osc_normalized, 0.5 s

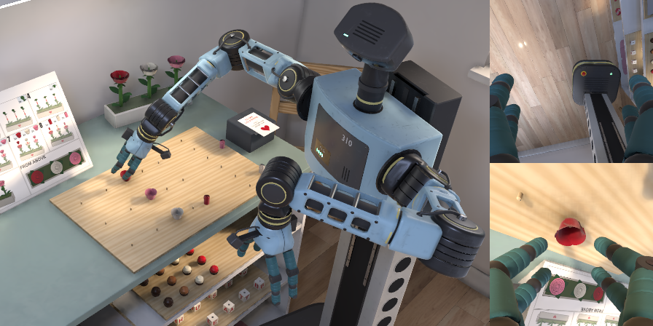R 474 -481 862, 42 -28 -87, 56 83 1, 46, tips 18 -31 131, 19 31 131, -19 30 131, -19 -31 131. L 447 233 1110, 0 0 -100, 0 -100 0, 112, tips 19 66 131, 19 -66 131, -19 -66 131, -19 66 131. Base. Camera 960 917 2012, -43 -67 -61, -87 49 8

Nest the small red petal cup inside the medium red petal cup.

[0.013, -0.007, -0.052, 0.000, 0.000, 0.000, 0.29, 0.000, 0.007, -0.003, 0.000, -0.020, -0.004, 0.000, -0.020, -0.004, 0.000, 0.013, 0.001, 0.000, 0.000, 0.000, 0.000, 0.000, 0.000, -1.00, 0.000, 0.000, 0.000, 0.000, 0.000, 0.000, 0.000, 0.000, 0.000, 0.000, 0.000, 0.000, 0.000, 0.000, 0.000]
